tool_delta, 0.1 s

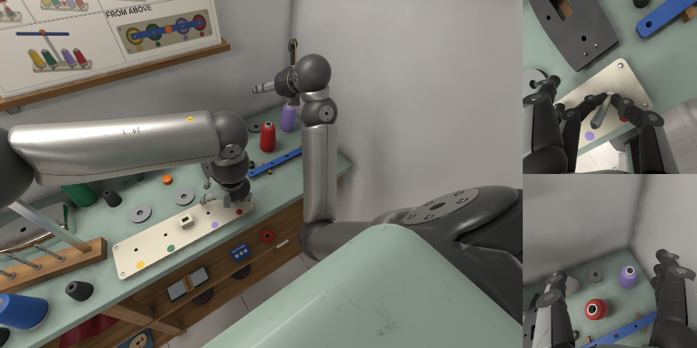R 59 380 637, -18 58 79, 97 0 23, 126, tips 0 -75 145, 23 74 147, 0 74 147, -23 74 147. L -82 554 358, -10 95 28, 99 13 -11, 1, tips 0 9 143, 23 -78 145, 0 -10 147, -23 -78 145. Base. Camera 589, 0 78 63, 100 0 0

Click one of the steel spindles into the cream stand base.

R500500501500500500500t500500500i500500500m500500500r500500500 L496501510500499500499t500482491i500500500m500531482r500500500 B500500500
